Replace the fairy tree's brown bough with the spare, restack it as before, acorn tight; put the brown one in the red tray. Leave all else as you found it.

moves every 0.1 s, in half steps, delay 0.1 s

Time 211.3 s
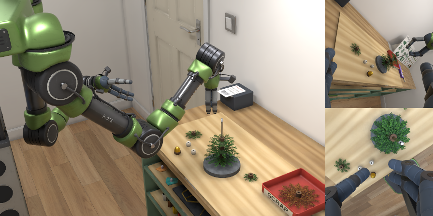C528 R532692607501600500499500400029t500477645i512523646m488523646e473681544 L455695661596522485508423437126t500575645i512426647m488426647e376703597

R449594558499454502500
R448604560500454500500
R448604562502454501500
R446606561502454501500
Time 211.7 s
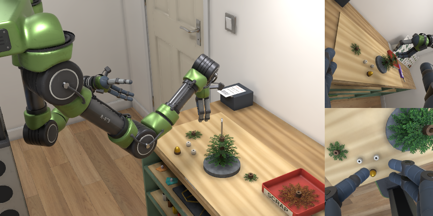C528 R524707617500600499524499403029t500477645i512523646m488523646e468683546 L455695661596522485508423437126t500575645i512426647m488426647e376703597

R447604559502456501500
R453594553502458501500
R461582543500464500500
R473566528500476500500
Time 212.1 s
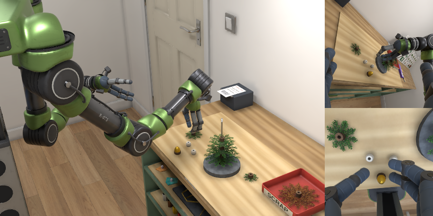C528 R516726628500600500549500413029t500477645i512523646m488523646e466682551 L455695661596522485508423437126t500575645i512426647m488426647e376703597

R484552515
R492532505503496499500
hold
hold
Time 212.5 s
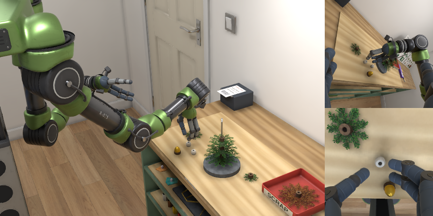C528 R513735631500600500556500417029t500477645i512523646m488523646e465682552 L455695661596522485508423437126t500575645i512426647m488426647e376703597

hold
R501516496
R501534496t500503500i500496500m500496500
R501544496499500502500t500504500
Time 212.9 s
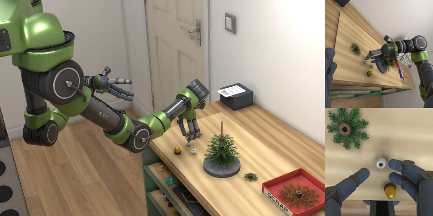C528 R513736631500600500556500417029t500477645i512523646m488523646e465682552 L455695661596522485508423437126t500575645i512426647m488426647e376703597

R501540496t500504500i500496500m500496500
R499526497t500504500i500495500m500496500
R499512497t500504500m500496500
Rt500504500i500496500m500496500
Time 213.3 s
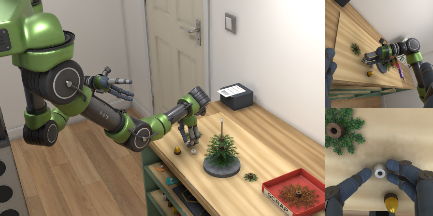C528 R513743631499600500556500417019t500482645i512518646m488518646e466681552 L455695661596522485508423437126t500575645i512426647m488426647e376703597

Rt500504500i500495500m500496500
R499498497t500504500m500496500
Rt500499500i500495500m500498500
Rt500501500i500499500
